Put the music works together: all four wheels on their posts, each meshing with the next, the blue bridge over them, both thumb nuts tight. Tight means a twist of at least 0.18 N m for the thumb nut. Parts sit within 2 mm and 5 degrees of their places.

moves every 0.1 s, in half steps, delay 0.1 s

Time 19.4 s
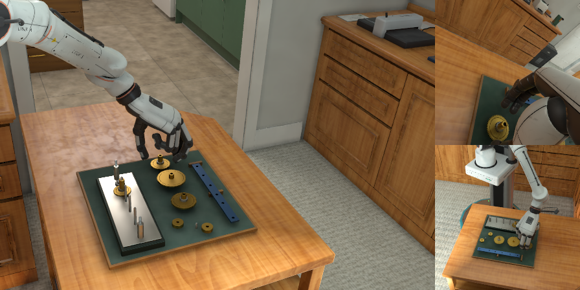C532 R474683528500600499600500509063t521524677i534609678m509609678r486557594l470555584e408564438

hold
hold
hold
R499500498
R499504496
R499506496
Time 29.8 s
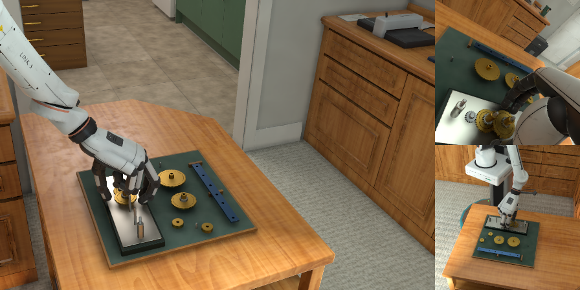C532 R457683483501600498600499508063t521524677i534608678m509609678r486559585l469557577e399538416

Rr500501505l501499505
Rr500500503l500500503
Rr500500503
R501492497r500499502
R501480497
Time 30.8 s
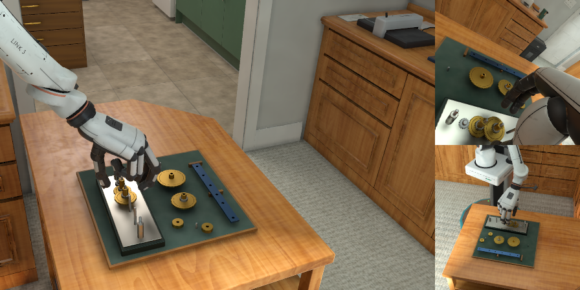C532 R457671483501600498600499508065t521523677i534610678m509610678r486557594l469555585e396533409

R551472508500506500500
R573488509502510499500
R590496509502512499500
R594500510502512499500
R592506510502510499500
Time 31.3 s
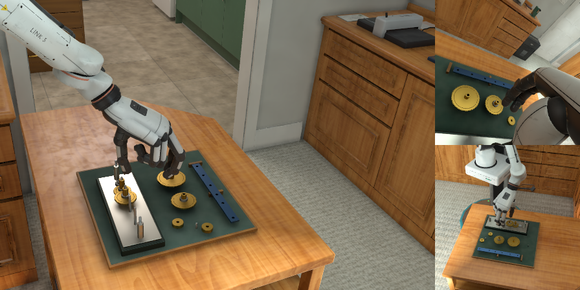C532 R473664485501600498600499501073t521519677i534613678m509614678r486557594l469555585e401535409

R579518509501510497500
R557538506502510495500
R533554503503508497500
R513560500501504497500
R502554499
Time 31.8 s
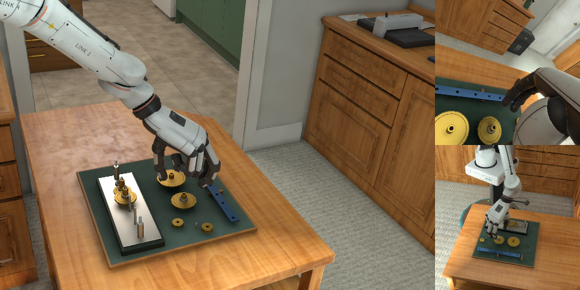C532 R492672487500600499600500491073t521519677i534613678m509614678r486557594l469555585e412544417

R497542499
R497526499
hold
hold
hold
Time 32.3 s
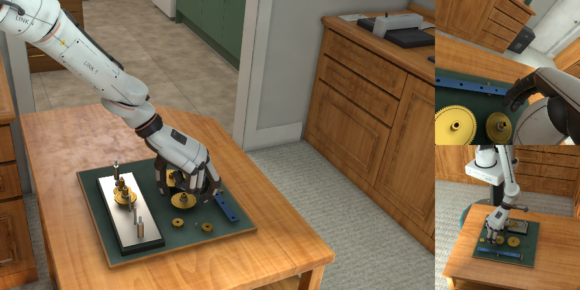C532 R493682487501600499600499491073t521519677i534613678m509614678r486557594l469555585e415549421

hold
R499500498
hold
R499502496
R499506496
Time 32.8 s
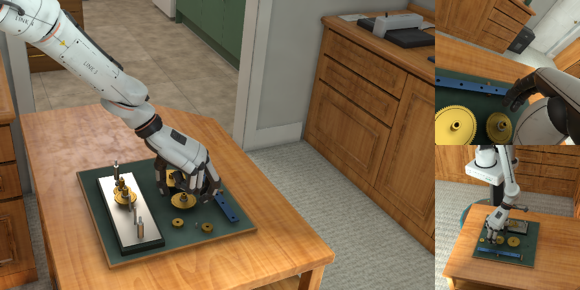C532 R493682487501600499600499491073t521519677i534613678m509614678r486557594l469555585e415549422

R499508498
R499508498
R497508499
R497510499
R499508498
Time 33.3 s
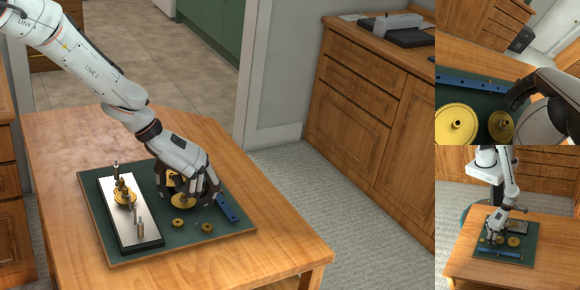C532 R493685487501600499600499491073t521519677i534613678m509614678r486557594l469555585e416550422

R499508498
R499506498
R497502499
hold
hold
hold
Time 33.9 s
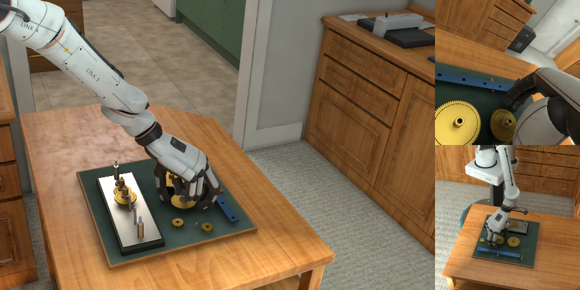C532 R493687487501600499600499491073t521519677i534613678m509614678r486557594l469555585e416551423

Rt500506500i500495500m500495500
Rt500512500i500489500m500489500
Rt500513500i500488500m500488500
Rt500502500i500499500m500499500
Rt500504499i500501499m500501499r500500498l501500498
Rt501509498i499499499m500498498r500500496l501501496
Rt501511498i499496499m500496499r500500496
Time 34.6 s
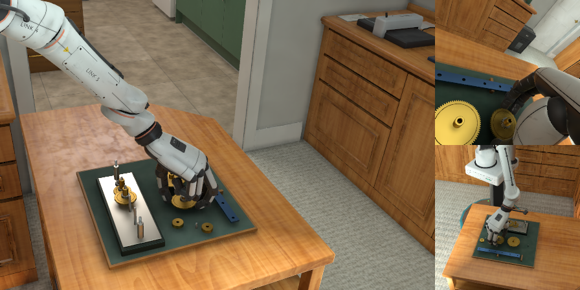C532 R493687487501600499600499491058t521527677i534606678m509607678r486557593l470555584e416551423

Rr500500496l501501496
Rt500512498i500494499m500494499r500500496l501501497
Rr500501496l501501497
R501492497r500501496l500501497
R499482498r500501496l500501497
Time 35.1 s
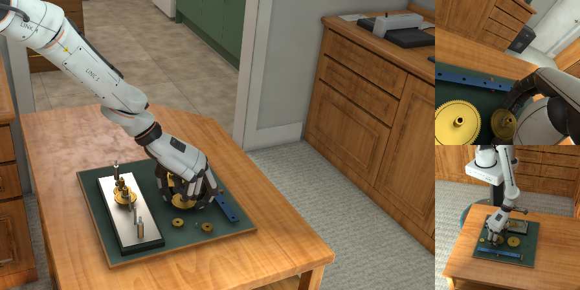C532 R493687487501600499600499491055t521529676i534604677m509605677r486557587l470557578e416551423

R499466498i499495500r500501496l500501497
R499452498
R499440498502498499500r499501497l500501497
R495426498500496500500
R485424493500496500500r499502498
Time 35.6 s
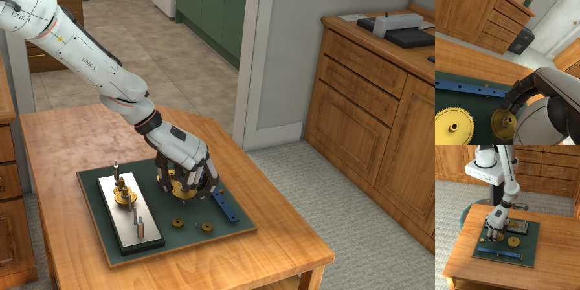C532 R493678487502600500600498492055t521529676i534604678m509605677r486558582l470559574e414546419

R469436485500496500500
R449456475498496501500
R429478465498496501500
R417492461500496500500
R414498460501496502500
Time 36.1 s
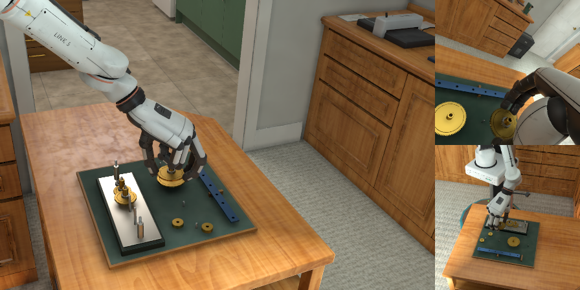C532 R482663482502600500600498496055t521529676i534604678m509605677r486560580l469559572e404536409

R421500462499496503500
R436502467499496503500
R454508478
R475516488
R489516493
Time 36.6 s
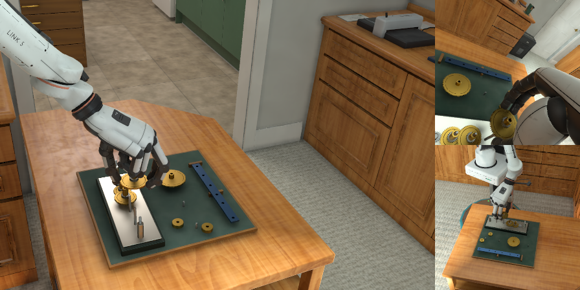C532 R463664474502600501600498499055t521529676i534604678m509605677r486560580l469559572e395529401

hold
R499500498
R499498498498500501500
hold
hold
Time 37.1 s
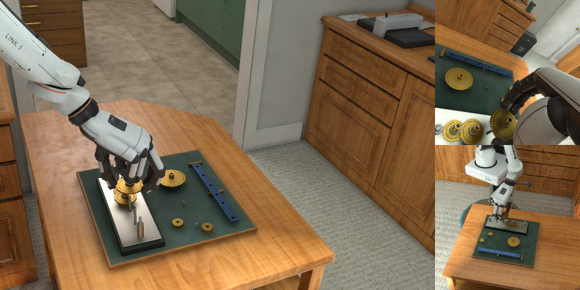C532 R462667473502600499600498499055t521529676i534604678m509605677r486560580l469559572e395530402

hold
R499500498
R497504499502500499500
R497504499
R497504499
R497506499
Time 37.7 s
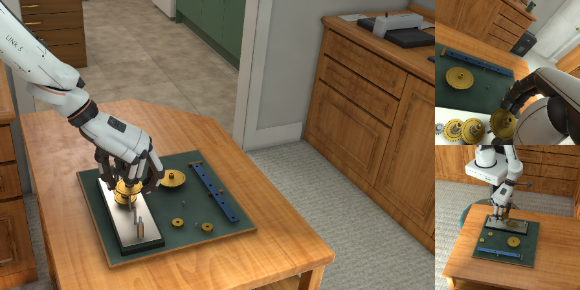C532 R461668473502600500600498499055t521529676i534604678m509605677r486560580l469559572e395530403

R499508498
R499508498
R499508498
R499508498
R499508498
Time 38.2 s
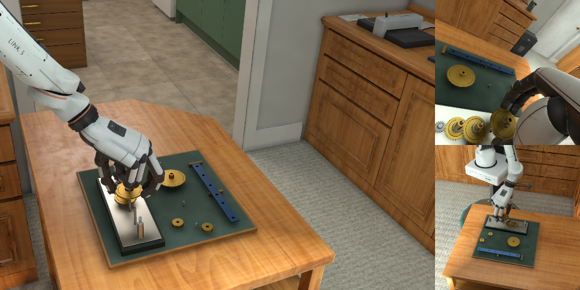C532 R461670473502600500600498499055t521529676i534604678m509605677r486560580l469559572e396531404

R499508498
R499508498
R499508498
R499508498
R499508498
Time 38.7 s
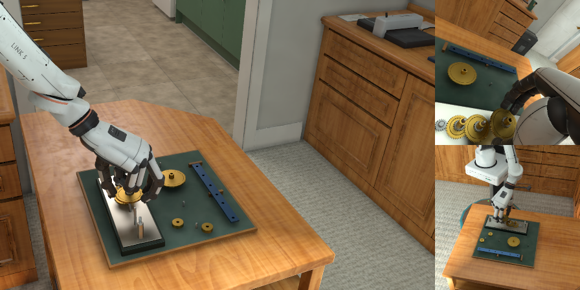C532 R461673473502600500600498499055t521529676i534604678m509605677r486560580l469559572e397532406

R499508498499500498500
R499508498
R499508498
R499508498
R499508498
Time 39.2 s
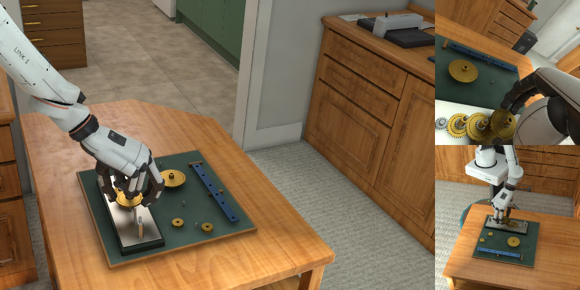C532 R461676473502600499600498499055t521529676i534604678m509605677r486560580l469559572e398533408

R499508498t502511498i499494499r500501499
R499508498
R499508498
R499508498
R499508498
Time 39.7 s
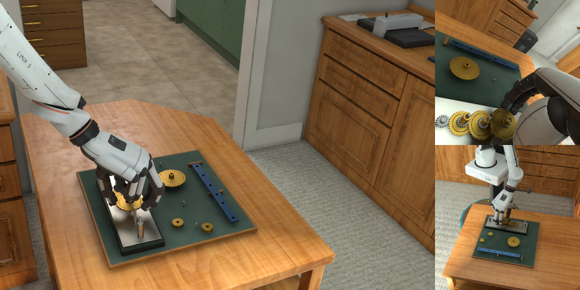C532 R461679473502600499600498499055t522529676i533604678m509605677r486561579l469559572e399534410

R499508498
R499506498
R499506498
hold
hold
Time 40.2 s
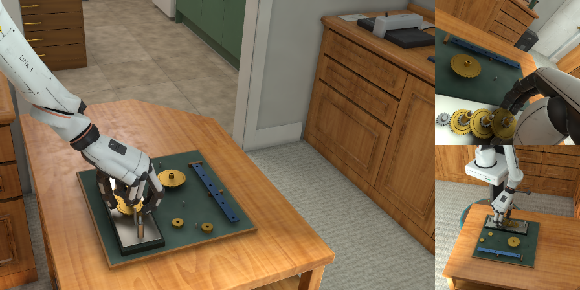C532 R461682473502600500600498499055t522529676i533604678m509605677r486561579l469559572e400536412

Rt500509499i500495499m500496499
Rt500503500i500498500m500498500
Rt500499500i500501500m500501500
Rt500499500
Rt500498500i500502500m500502500
Rt500498500i500503500m500503500
Rt500495500i500506500m500506500r500499501l500499501
Rt500493500i500507500m500506500r500499505l500498505
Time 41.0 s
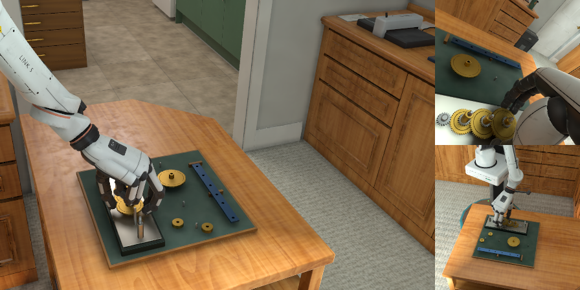C532 R461682473502600499600498499060t522526677i534607678m509608678r486561579l469559572e400536412

Rr500498505l500498504
Rr500498510l501498508
Rl501499505
Rr500500505l501500504
Rr500500503l501500502
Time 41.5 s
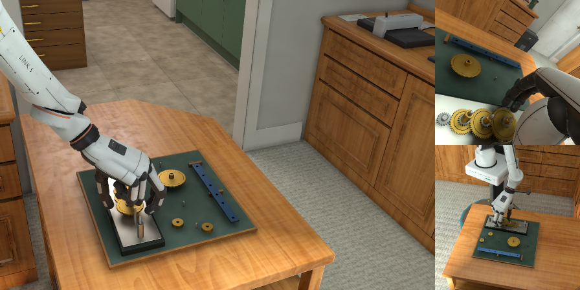C532 R461682473502600499600498499073t522520677i534613678m509613678r486557589l469556580e400536412

Rr500500503l500500502
Rl500500502
R499486498l500500502
R499472498
R499450498l501499501
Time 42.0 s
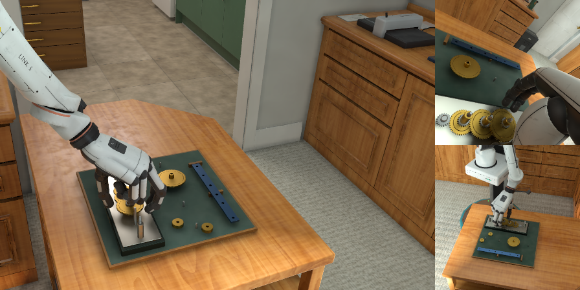C532 R461680473502600500600498499073t522519677i534613678m509613678r486558593l469556584e399535411

R499432498t500498500i500502500m500502500
R504432505t500494500i500506500m500506500
R510446518
R526466540501500502500
R540486560
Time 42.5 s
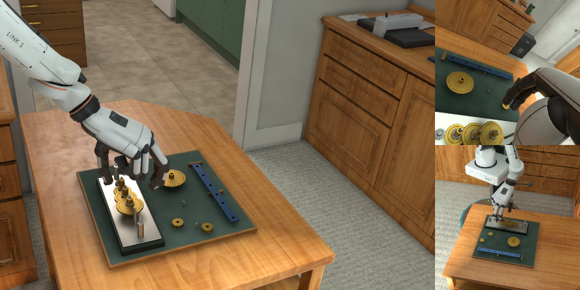C532 R463664476503600500600497499083t522514677i534619678m509619678r486557593l470555584e395530403

R548498572
R551498580
R552498584
R551502580502498499500
R544518565
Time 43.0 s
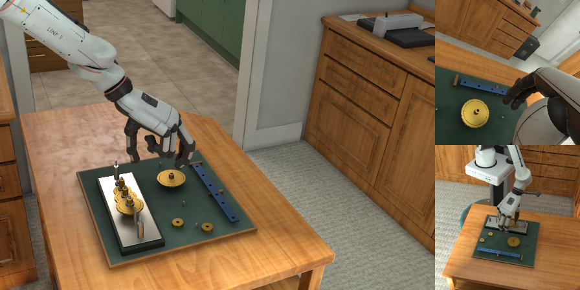C532 R477664498501600499600499499084t522514677i534619678m509619678r486557593l470555584e403539416

R531536548
R518552528
R508560512
R501550502
R497534499
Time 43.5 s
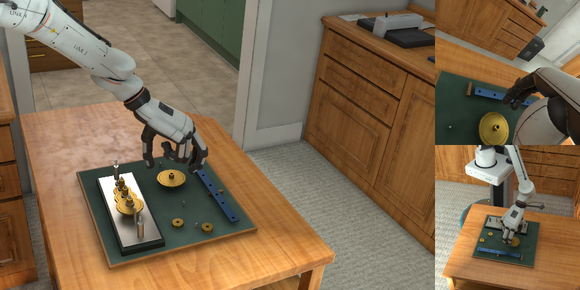C532 R483677508501600499600499500085t522514677i534619678m509619678r486557593l470555584e410552428

R497516497
hold
R499498498
R499498498
hold
R499500498
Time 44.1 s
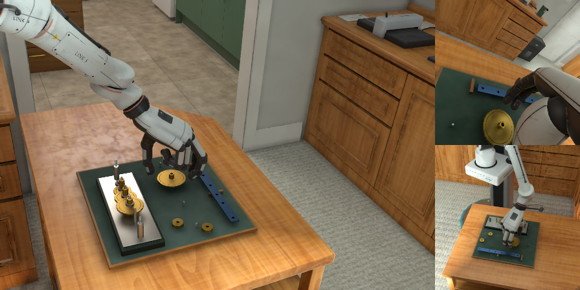C532 R483680508501600500600499500085t522514677i534619678m509619678r486557593l470555584e411554429

R501502497
R501504497
R499506498
R499508498
R499508498
